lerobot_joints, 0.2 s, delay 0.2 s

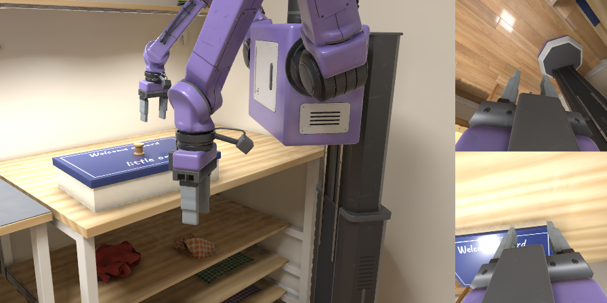R joints 168 33 -30 118 -34 -40 63, 383 -494 164, 7 -10 -99, -83 -56 0, 64. L joints 160 27 2 144 -53 -35 32, 318 255 131, 0 0 -100, -46 -89 0, 45. Torso joints 773. Base. Camera 397 998 455, -17 -95 -27, -98 18 1
{"right_j1.pos": 168.3, "right_j2.pos": 32.9, "right_j3.pos": -29.5, "right_j4.pos": 118.0, "right_j5.pos": -33.6, "right_j6.pos": -40.0, "right_j7.pos": 63.2, "right_grip.pos": 69, "left_j1.pos": 160.5, "left_j2.pos": 27.1, "left_j3.pos": 2.2, "left_j4.pos": 143.9, "left_j5.pos": -52.8, "left_j6.pos": -35.1, "left_j7.pos": 32.3, "left_grip.pos": 48, "t1.pos": 773.2, "forward.pos": 0.0, "left.pos": 0.0, "turn_left.pos": 0.0}

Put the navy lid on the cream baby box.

{"right_j1.pos": 168.5, "right_j2.pos": 32.8, "right_j3.pos": -42.1, "right_j4.pos": 114.2, "right_j5.pos": -22.9, "right_j6.pos": -36.6, "right_j7.pos": 46.8, "right_grip.pos": 69, "left_j1.pos": 160.4, "left_j2.pos": 27.0, "left_j3.pos": 2.1, "left_j4.pos": 143.9, "left_j5.pos": -52.8, "left_j6.pos": -35.0, "left_j7.pos": 32.3, "left_grip.pos": 48, "t1.pos": 773.4, "forward.pos": 0.0, "left.pos": 0.0, "turn_left.pos": 0.0}
